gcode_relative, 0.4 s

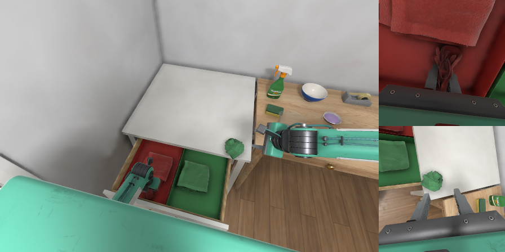R 565 -144 998, 50 38 -78, 84 -1 54, 50. L 375 280 659, 0 -1 -100, -2 -100 1, 17. Base. Head 14 52. Camera 127 18 1575, 60 15 -79, 24 -97 0

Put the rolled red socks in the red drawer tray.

T2 G91 G1 X-1.0 Y-0.7 Z-4.9 A0.0 B0.0 C0.0 S14.7
